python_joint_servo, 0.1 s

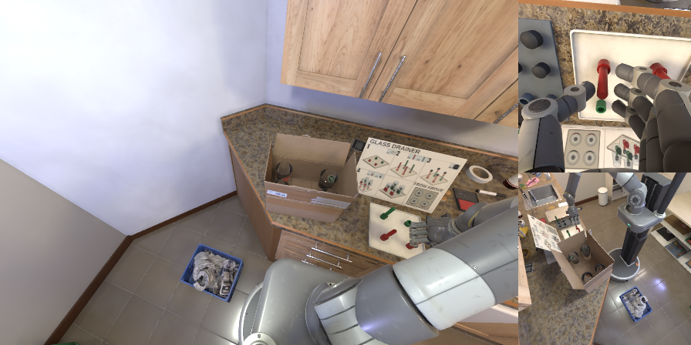R joints 51 47 4 101 -5 31 -146, 458 -408 1017, 10 -1 -99, 4 100 0, 27, tips 0 -26 175, 30 23 178, 0 24 178, -30 23 178. Torso joints 989. Base. Camera 11 177 1849, 57 17 -81, 29 -96 0
arm.servo_j([0.886, 0.826, 0.070, 1.771, -0.094, 0.546, -2.553])
arm.gripper.move(0.027)
arm.move_thumb(0.000, -0.026, 0.175)
arm.move_index(0.030, 0.023, 0.178)
arm.move_middle(0.000, 0.024, 0.178)
arm.move_ring(-0.030, 0.023, 0.178)
torso.move(0.989)
base.move(0.000, 0.000, 0.000)

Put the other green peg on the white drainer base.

arm.gripper.move(0.033)
arm.move_thumb(0.000, -0.029, 0.175)
arm.move_index(0.030, 0.027, 0.178)
arm.move_middle(0.000, 0.027, 0.178)
arm.move_ring(-0.030, 0.027, 0.178)
